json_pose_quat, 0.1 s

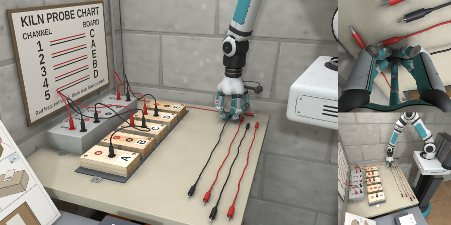R 433 -177 16, 1 -3 -100, 87 50 -1, 31, tips 0 -23 147, 23 -7 147, 14 20 147, -14 19 147, -21 -8 143. Base. Camera 34 858 468, 50 -78 -38, -84 -54 0
{"arm": {"position": [0.433, -0.177, 0.016], "rotation": [0.010, 0.502, 0.865, -0.010], "gripper": 0.031, "thumb": [0.000, -0.023, 0.147], "index": [0.023, -0.007, 0.147], "middle": [0.014, 0.020, 0.147], "ring": [-0.014, 0.019, 0.147], "little": [-0.021, -0.008, 0.143]}, "base": [0.000, 0.000, 0.000]}

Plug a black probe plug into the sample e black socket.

{"arm": {"position": [0.430, -0.174, 0.009], "rotation": [0.017, 0.502, 0.865, -0.024], "gripper": 0.016, "thumb": [0.000, -0.015, 0.147], "index": [0.013, -0.004, 0.147], "middle": [0.008, 0.011, 0.147], "ring": [-0.010, 0.013, 0.147], "little": [-0.027, -0.009, 0.147]}}
